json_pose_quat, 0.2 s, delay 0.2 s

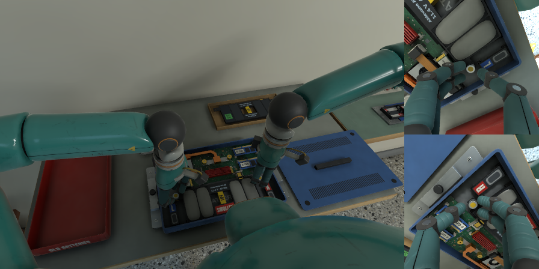R 331 -117 47, 0 1 -100, -79 61 1, 19, tips 0 -18 146, 12 18 146, -12 17 146. L 329 118 51, 0 0 -100, -78 62 0, 19, tips 0 18 145, 12 -17 147, -12 -17 146. Base. Camera 49 127 592, 63 -17 -76, -24 -97 2
{"right": {"position": [0.331, -0.117, 0.047], "rotation": [0.002, -0.441, 0.898, 0.007], "gripper": 0.019, "thumb": [0.000, -0.018, 0.146], "index": [0.012, 0.018, 0.146], "middle": [-0.012, 0.017, 0.146]}, "left": {"position": [0.329, 0.118, 0.051], "rotation": [0.000, 0.435, -0.901, -0.001], "gripper": 0.019, "thumb": [0.000, 0.018, 0.145], "index": [0.012, -0.017, 0.147], "middle": [-0.012, -0.017, 0.146]}, "base": [0.000, 0.000, 0.000]}

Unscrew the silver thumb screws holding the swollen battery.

{"right": {"position": [0.330, -0.118, 0.042], "rotation": [0.000, -0.162, 0.987, 0.006], "thumb": [0.000, -0.019, 0.146]}, "left": {"position": [0.330, 0.119, 0.046], "rotation": [-0.001, 0.158, -0.988, -0.001], "gripper": 0.018, "thumb": [0.000, 0.018, 0.146]}}
